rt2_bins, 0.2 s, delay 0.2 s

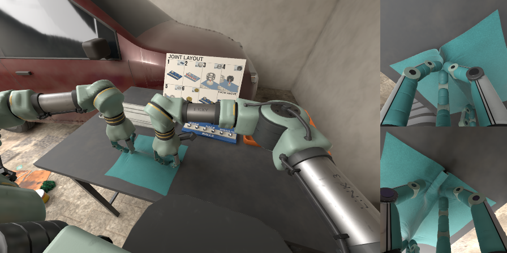R 372 196 25, -1 0 -100, -100 -5 1, 27, tips 0 -41 147, 10 6 147, -10 6 147. L 369 370 38, -1 0 -100, 100 4 -1, 4, tips 0 8 147, 9 -6 148, -9 -6 147. Base. Head 18 42. Camera 105 29 483, 71 23 -67, 31 -95 0

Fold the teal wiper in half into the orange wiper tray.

0 125 134 125 128 128 128 206 128 128 128 128 128 128 128 128 128 128 128 128 128 128 128 255 128 128 128 128 128 128 128 128 128 128 128 128 128 128
